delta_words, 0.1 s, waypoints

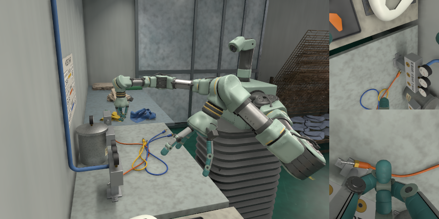R -258 488 1374, 2 100 1, 38 0 -92, 13, tips 0 3 145, -16 3 138, 21 -13 129. L 66 337 629, -49 87 -10, -69 -46 -56, 142, tips 0 82 147, 71 -41 147, -71 -41 147. Base. Camera 608, 1 29 96, 100 -3 0

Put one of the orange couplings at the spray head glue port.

R right 7 down 33 away 18 tipaway 0 open 31t500524481i485479479m507497493 L right 0 B500501500
